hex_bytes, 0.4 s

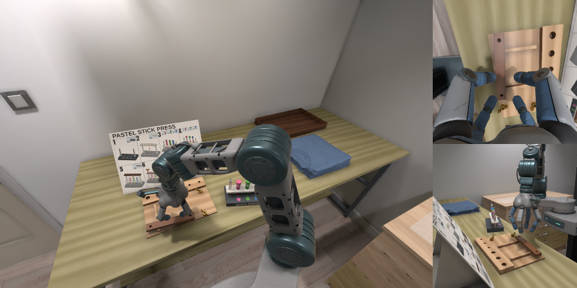R -165 622 394, -10 99 8, 49 -2 87, 56, tips 0 -37 158, 38 0 157, 0 38 157, -37 0 157. Base. Camera 725, 0 61 79, 100 0 0

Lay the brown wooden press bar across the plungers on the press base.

8677339798346B47ACA62800800800800800800800800800800800800800800800
